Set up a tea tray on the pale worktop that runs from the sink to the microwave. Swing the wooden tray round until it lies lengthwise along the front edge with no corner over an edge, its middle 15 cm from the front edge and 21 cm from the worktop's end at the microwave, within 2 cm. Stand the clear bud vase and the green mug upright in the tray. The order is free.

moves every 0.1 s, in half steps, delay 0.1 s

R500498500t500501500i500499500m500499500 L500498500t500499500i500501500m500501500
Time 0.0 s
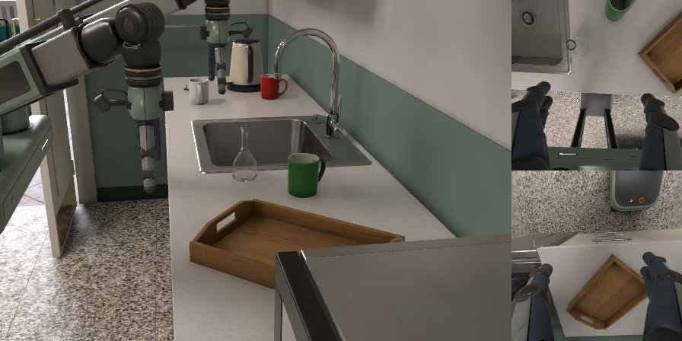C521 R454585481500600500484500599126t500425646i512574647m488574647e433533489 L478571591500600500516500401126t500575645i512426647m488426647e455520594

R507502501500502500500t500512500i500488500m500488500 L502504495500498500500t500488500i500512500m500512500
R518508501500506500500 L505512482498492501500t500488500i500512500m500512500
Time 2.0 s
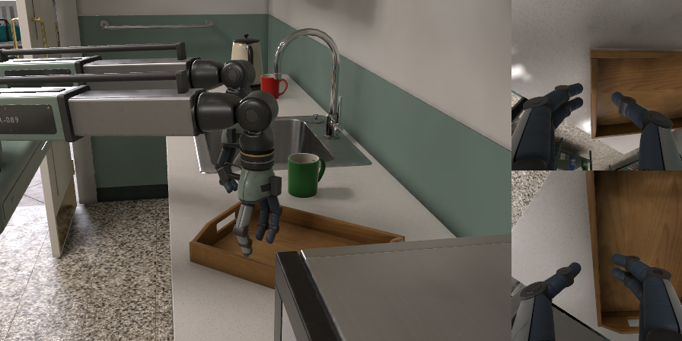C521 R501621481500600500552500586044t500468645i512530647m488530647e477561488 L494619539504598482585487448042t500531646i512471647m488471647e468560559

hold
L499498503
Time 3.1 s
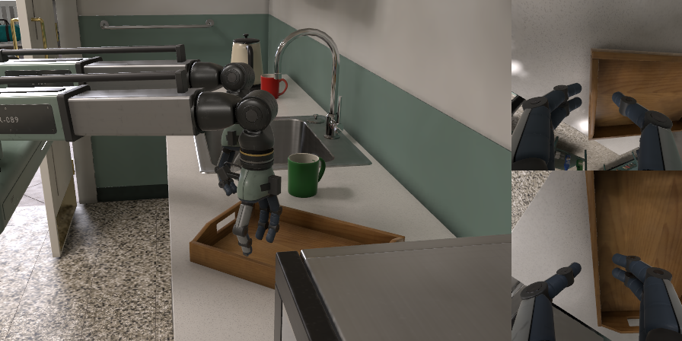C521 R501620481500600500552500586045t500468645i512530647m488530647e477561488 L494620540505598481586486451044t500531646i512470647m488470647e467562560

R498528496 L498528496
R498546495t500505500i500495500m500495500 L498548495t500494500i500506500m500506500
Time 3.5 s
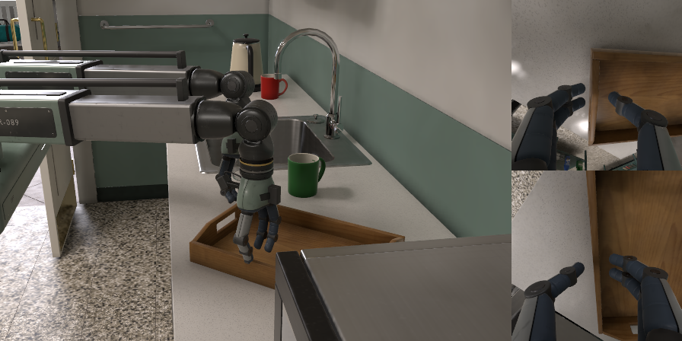C521 R501626480500600500552500586035t500474645i512525647m488525647e477565488 L493625539505598481586486451032t500525646i512476647m488476647e467565559

R499544498t500505500i500495500m500495500 L500544500t500494498i500505499m500505499
R498526501t500504499i500497499m500497499 L500528500t500498500i500503500m500503500
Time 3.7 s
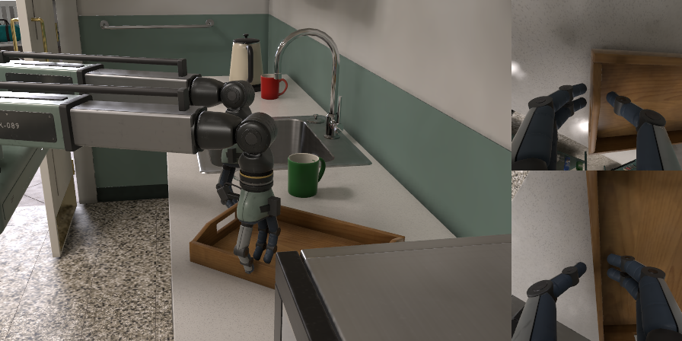C521 R501631480500600500552500586028t500477645i512522647m488522647e476569487 L493630539504598481586486450026t500522645i512478647m488478647e467570559

Rt500501500i500499500m500499500 Lt500495499i500504499m500504499
Rt500506498i500496499m500496499 Lt500501500i500500501m500500501
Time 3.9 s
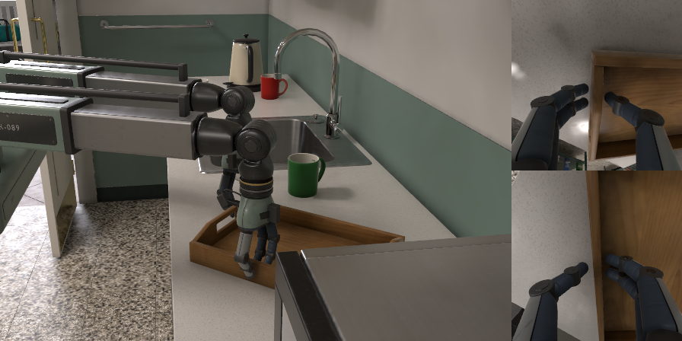C521 R501633480500600500552500586025t500479645i512520646m488520646e476572487 L494632538505598481586486451022t500520645i512480646m488480646e467572559

Rt500504500i500496500m500496500 Lt500496499i500503499m500503499
Rt500503501 Lt500497501i500503501m500503501
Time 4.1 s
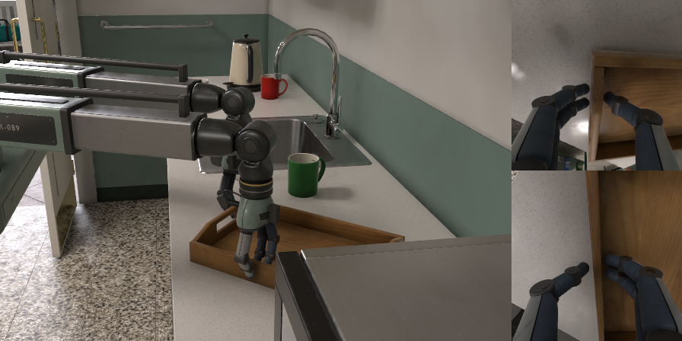C521 R501634480500600500552500586020t500482644i512519646m488519646e476572487 L494633538505598481586486451020t500519645i512481646m488481646e467573559

Rt500502501i500497501m500497501 Lt500497501i500504500m500504500
Rt500504501i500496501m500496501 Lt500497501i500504501m500504501
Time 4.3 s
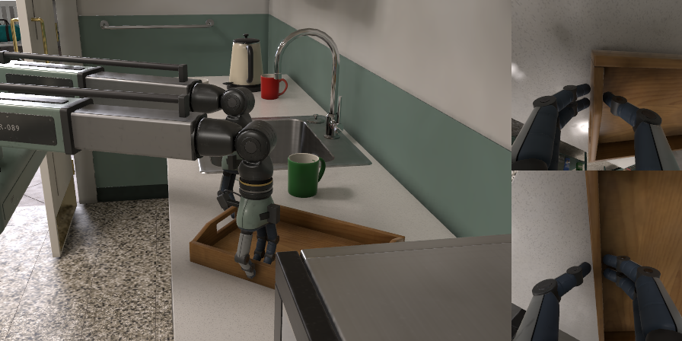C521 R501634480500600500552500586017t500483645i512517646m488517646e476572487 L494633538505598481586486451016t500516645i512483647m488483647e467573559

Rt500505500i500496500m500496500 Lt500496500i500505500m500505500
Rt500505500i500494500m500494500 Lt500495500i500501500m500501500
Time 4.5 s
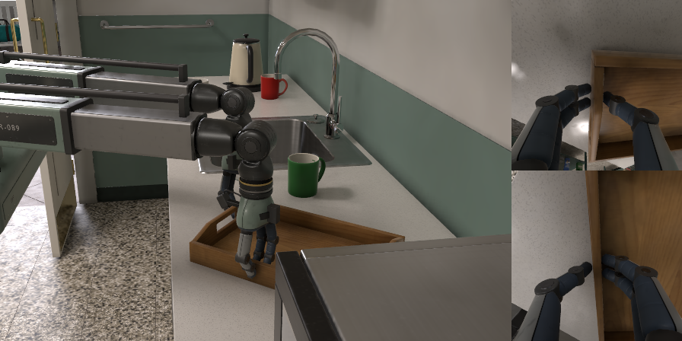C521 R501633480500600500552500586012t500486646i512515647m488515647e476572487 L494633538505598481586486451013t500515646i512485647m488485647e467573559

Rt500505500i500494500m500494500 Lt500495500i500500499m500500499
Rt500503499i500497499m500497499 Lt500495500
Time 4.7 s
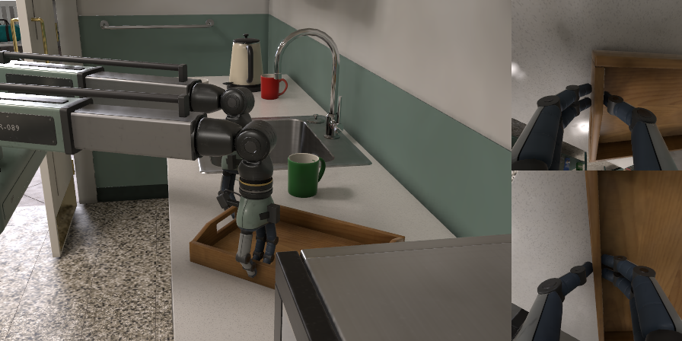C521 R501633480500600500552500586009t500487646i512513647m488513647e476572487 L493633539505598481586486451010t500513645i512486647m488486647e467573559

Rt500509495i500493496m500493496 Lt500496498i500506498m500506498
R500500500t500515492i500489494m500489494 Lt500491495i500512496m500512496
Rt500516492i500488494m500488494 Lt500486492i500516494m500516494
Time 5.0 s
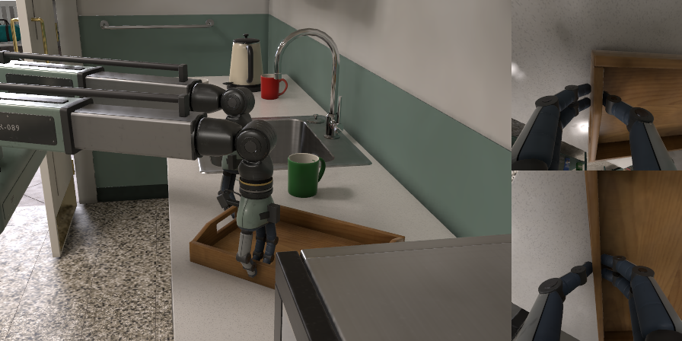C521 R501633480500600500552500586007t500488646i512512647m488512647e476572487 L494633538505598481586486451008t500510646i512485647m488485647e467573559

Ri500488495m500488495 Li500514495m500514495
hold
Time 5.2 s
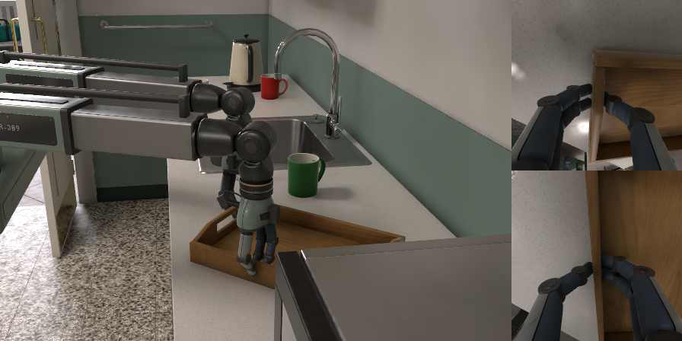C521 R501634480500600500552500586006t500489645i512512646m488512646e476572487 L494633538505598481586486451006t500511645i512487646m488487646e467573559

R494496501500502500500 L500496500502502499500
R489496500500506500500 L501496502503506497500
R478496501500512500500 L504496500506514495500
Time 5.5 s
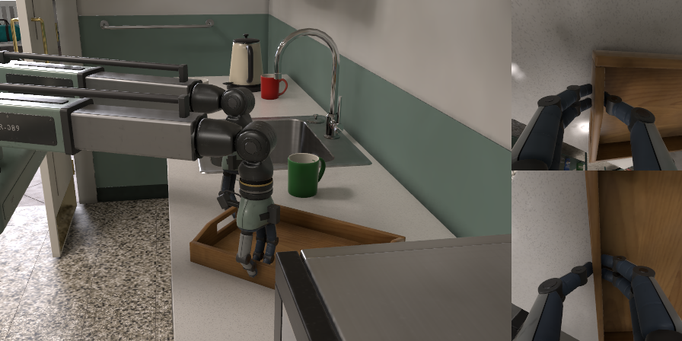C521 R501634480500600500552500585006t500489645i512512646m488512646e476572487 L494633538504598481585487450006t500510645i512487646m488487646e467573559

R467496499500520500500 L507496501509520491500
R456498500500526500500 L513496499515526489500
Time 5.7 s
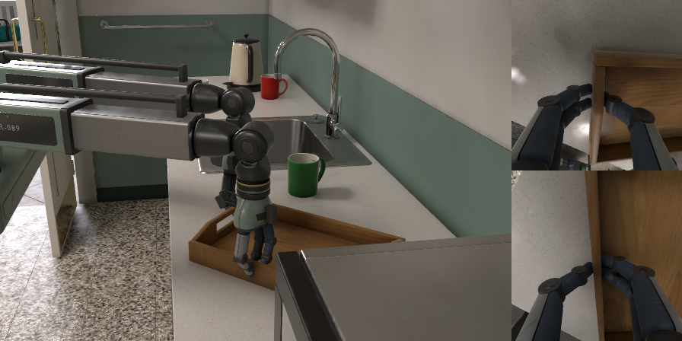C521 R499634480500600500555500583006t500489645i512512646m488512646e475572487 L494633539505598483583486446006t500510645i512487646m488487646e467573558

R448498501500532500500 L514496496516532486500
R444498501500536500500 L516498493517536484500
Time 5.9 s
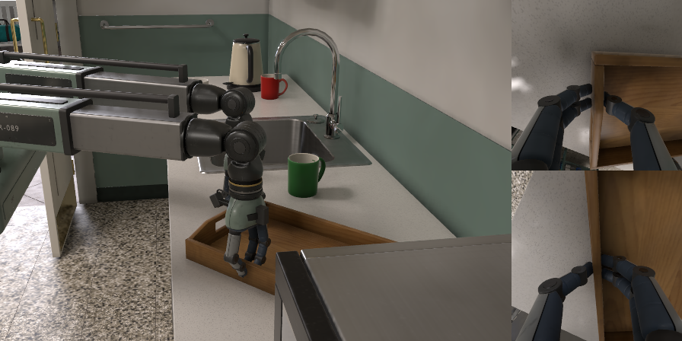C521 R495634480500600500562500578006t500489645i512512646m488512646e472572487 L495633539507599487578486439006t500510645i512487647m488487646e467573556

R444498503501538502500 L517498490516536482500
R447496504501538502500 L520498487515536480500
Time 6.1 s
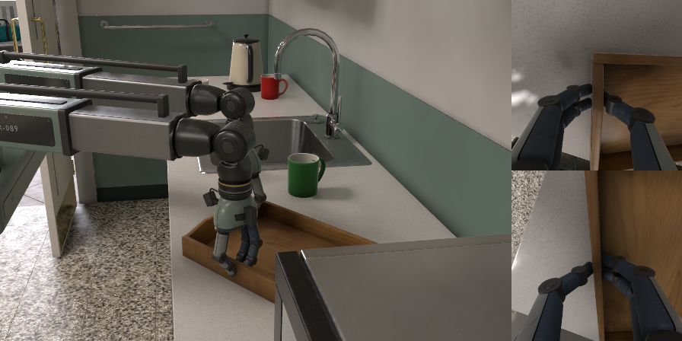C521 R492634479501600500569500573006t500489645i512512646m488512646e467572487 L496633538509599490572486432006t500510645i512487647m488488646e467572554

R448498506501538502500 L522498486515538480500
R450498505500538500500 L524498480514538478500
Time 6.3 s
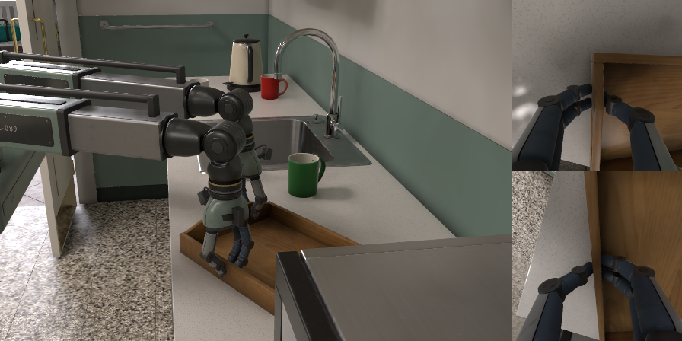C521 R487634480500600500576500564006t500489645i512512646m488512646e463572487 L498633537514599494563486424006t500510645i512487647m488488646e467572551

R452498506500536500500 L523498479514538478500
R455496507500536500500 L524498474512536477500
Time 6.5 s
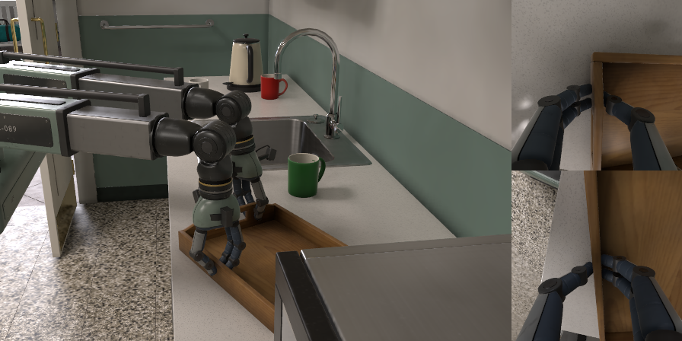C521 R482634480500600500585500553006t500489645i512512646m488512646e459572488 L501633535521598497551486415006t500510645i512487647m488488646e466573549

R458496508500536500500 L525498472510538478500m500511496
R460498509500538500500 L524500470507538477500
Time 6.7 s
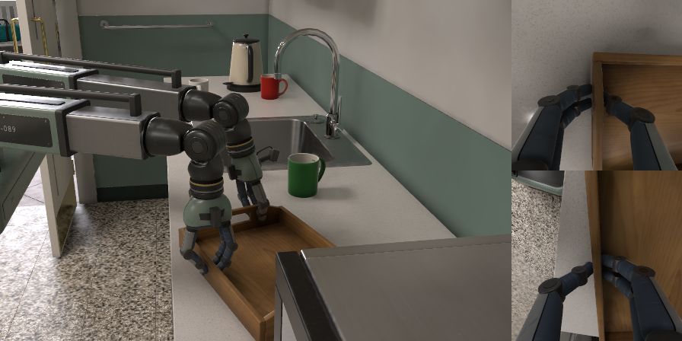C521 R478634480500600500590500543006t500489645i512512646m488512646e455572488 L503633533527596498540487409006t500510645i512487647m488488646e465573546

R463498510500536500500 L523500468507536477500
R469498509500532500500 L519500470505532478500
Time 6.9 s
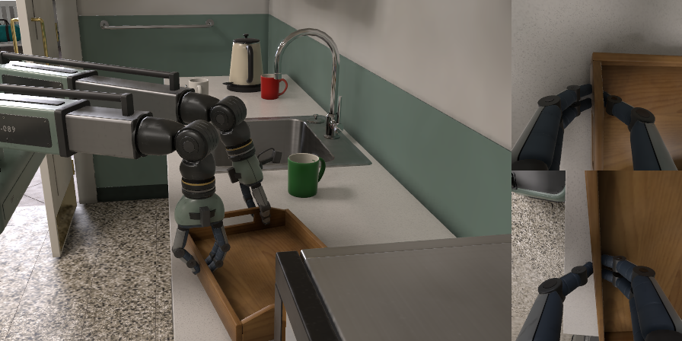C521 R475634481500600500594500535006t500489645i512512646m488512646e451572489 L505633531531595497531487406006t500510645i512487647m488488646e464574544

R475498507501526502500 L518500472503526481500
R483498506501520502500 L513498479501520487500
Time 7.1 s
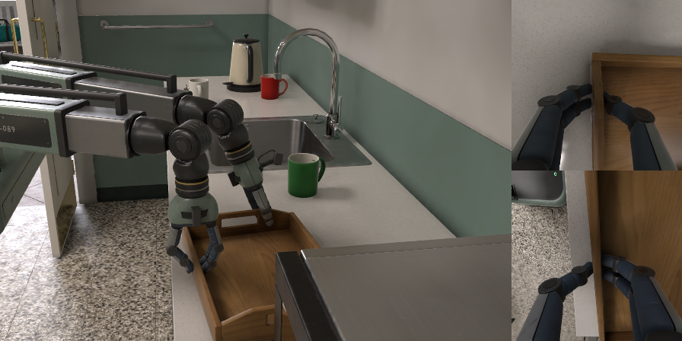C521 R472634482501600500597500523006t500489645i512512646m488512646e448573490 L508633528538592495518488402006t500510645i512487647m488487646e462576542

R489496505500512500500 L509498485500512491500
R495496502500506500500
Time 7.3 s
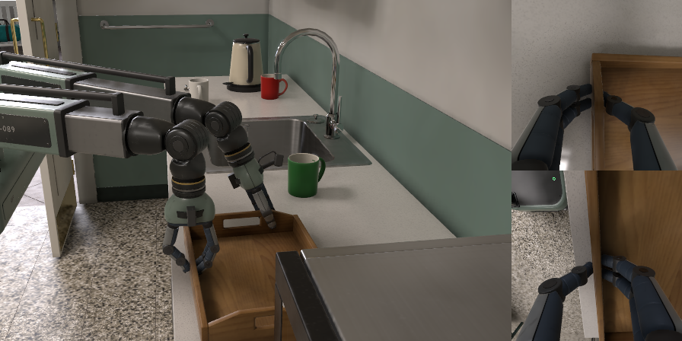C521 R471634482500600500598500518006t500489645i512512646m488512646e447573490 L509633526541591493512487401006t500510645i512487647m488487646e462577542

hold
hold
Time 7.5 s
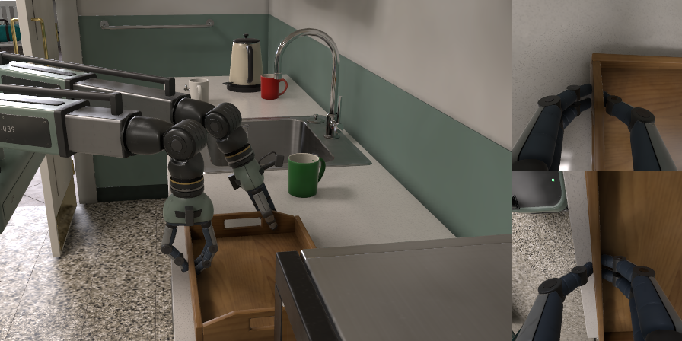C521 R470634482500600500599500516006t500489645i512512646m488512646e446572490 L509633525542590493510488401006t500510645i512487647m488487646e461577541

hold
Rt500511495i500491496m500491496 Lt500489495i500510496m500509497
Rt500504499i500497499m500497499 Lt500496498i500503499m500503499
Rt500499500i500501500m500501500 Lt500501500i500499500m500499500
R499498503t500497500i500503500m500503500 Lt500503500i500497500m500497500
Rt500495500i500505500m500505500 Lt500504500i500495500m500495500
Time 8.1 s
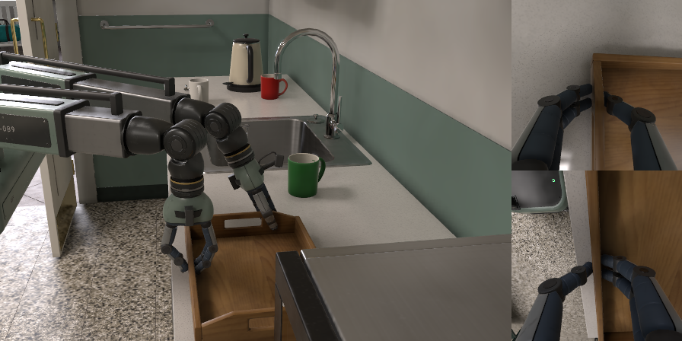C521 R470634482500600500599500516008t500488646i512513647m488513647e446572490 L509633525542590493510487401008t500512645i512486647m488487646e461577541

Rt500491500i500508500m500508500 Lt500509500i500492500m500492500
Ri500506500m500505500 Li500495500m500495500
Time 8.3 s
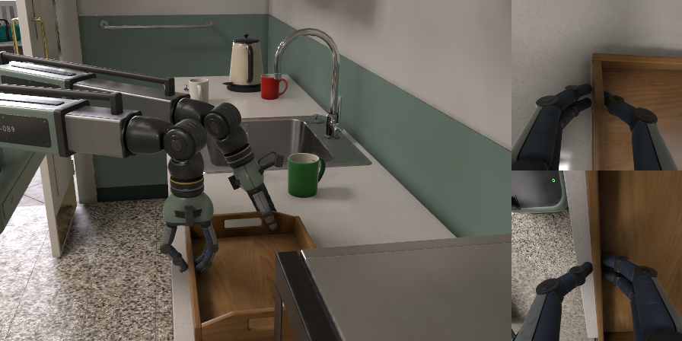C521 R470634482500600500599500516013t500486645i512515646m488515646e446572490 L509633525542590493510487401012t500514645i512484647m488484646e461577541

Rt500496500i500503500m500503500
R500496500t500495500i500505500m500505500 L498496501t500506500i500496499m500496500
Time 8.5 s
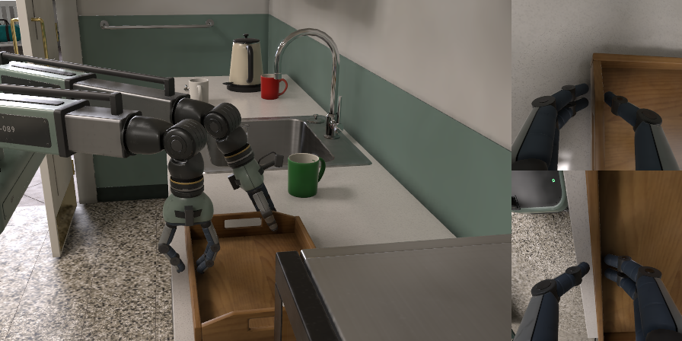C521 R470634482500600500599500516023t500480646i512520646m488520646e446572490 L509633525542590493510487401023t500520645i512480647m488480646e461577541

R500484500t500494500i500506500m500506500 L498484501t500506500i500495499m500494500
R501468502500502500500 L499466503i500495500m500495500
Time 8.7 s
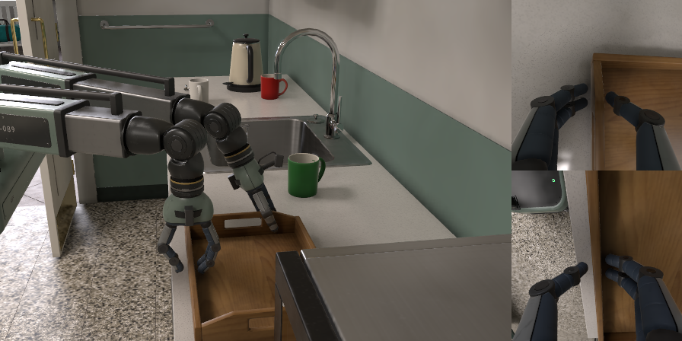C521 R470634482500600500599500516025t500479646i512521646m488520646e446572490 L509633525542590493510487401025t500522645i512479647m488479646e461577541

R500448509502512499500t500490500i500510500m500510500 L501436508500496500500
R503438521502524499500t500492500i500508500 L501412517500490500500t500506500i500494500m500494500
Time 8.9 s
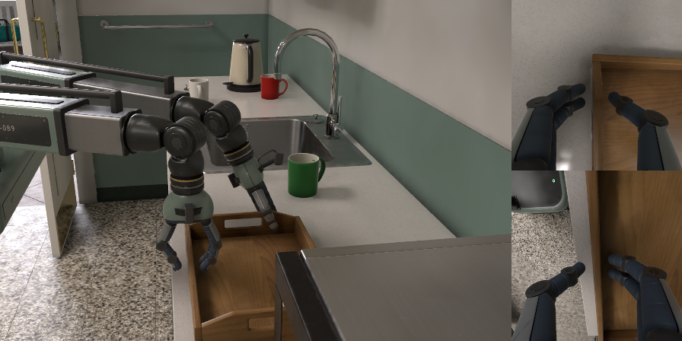C521 R470632482500600500599500516033t500474646i512524647m488524647e446571490 L509632525542590493510487401033t500526645i512476646m488476646e461575541

R508432547504536498500 L502398539500484500500t500517500i500483500m500483500
R511434574504540498500 L505394561500482500500t500528500i500472500m500472500
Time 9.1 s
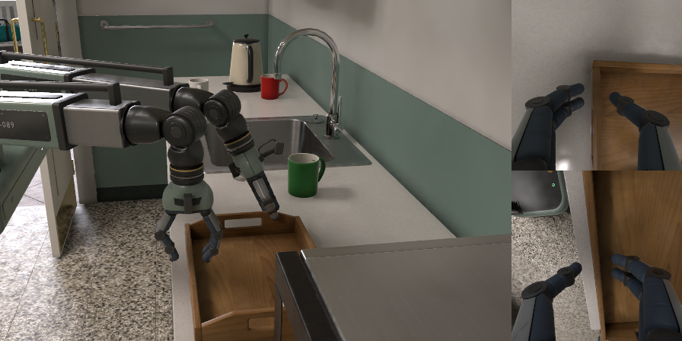C521 R470626483500600501600499510046t500468646i512531647m488531647e446567491 L509624526542590494513487402038t500528645i512473647m488473646e461569542

R515438598504540498500 L506402583500482500500t500535500i500468500m500468500
R517444613504536498500 L507410595500482500500t500530501i500467500m500467500
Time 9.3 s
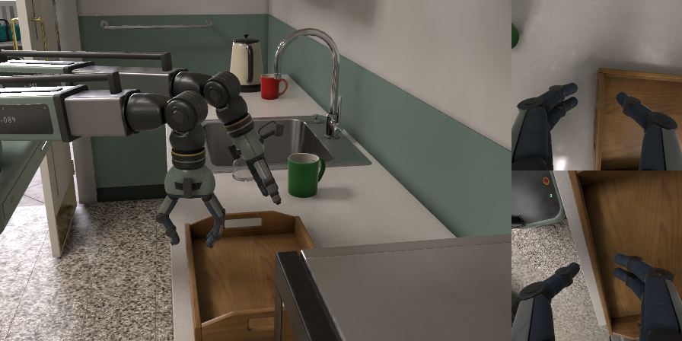C521 R471621489501600502600499498050t500466646i512533647m488533647e447562495 L510615531543590496518487402066t500543646i512459647m488459647e461562544

R519450621504532498500 L509424608500482500500t500519500i500478499
R520454623505528498500 L509434614500480500500m500489499
